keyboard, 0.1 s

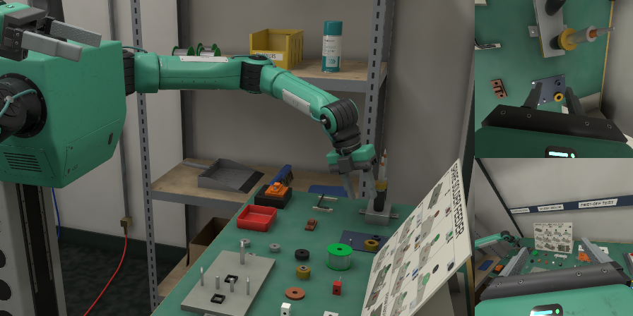R -221 92 766, 96 28 3, 2 3 -100, 110. L 308 516 1217, 31 94 -9, 76 -31 -58, 48. Base. Camera 622, 0 33 95, 100 0 0

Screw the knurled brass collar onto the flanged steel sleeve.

L> d1 f6 s18 q8 j4
